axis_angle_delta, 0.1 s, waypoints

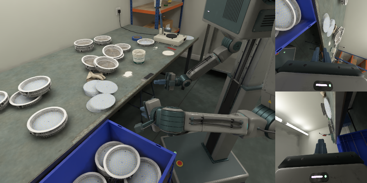R 327 -208 823, 99 8 12, 10 23 -97, 0. L 487 154 930, 22 -82 -54, 17 -51 84, 13. Camera 607 657 1412, -15 -79 -59, -98 19 -1

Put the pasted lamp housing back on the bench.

right position: 1.4 -0.6 -0.4; rotation: -0.46 0.83 -0.30 4.2
left position: 0.1 0.0 0.0; rotation: 0.64 -0.69 0.35 0.5
